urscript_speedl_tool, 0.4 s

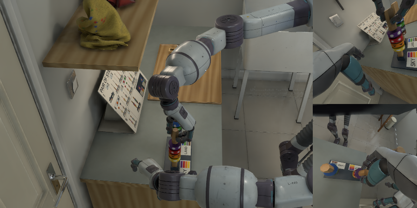R 36 983 908, -31 94 15, 85 34 -39, 23, tips 22 36 153, 34 80 154, 9 79 155. L -71 1080 757, -15 97 20, 57 25 -78, 119, tips 22 14 152, 30 -130 154, 6 -130 154. Base. Camera 1225, -3 67 74, 100 4 0

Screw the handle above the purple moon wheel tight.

speedl(in_tool([-0.005, 0.000, 0.001, -0.01, 0.66, 1.84]), a=5) # right
rq_move(238) # right
set_thumb([0.000, 0.000, 0.000]) # right
set_index([0.000, 0.000, 0.000]) # right
set_middle([0.000, 0.000, 0.000]) # right
speedl(in_tool([0.000, 0.000, 0.000, 0.00, 0.00, 0.00]), a=5) # left
rq_move(0) # left
set_thumb([0.000, 0.000, 0.000]) # left
set_index([0.000, 0.000, 0.000]) # left
set_middle([0.000, 0.000, 0.000]) # left
set_base([0.000, 0.000, 0.000])
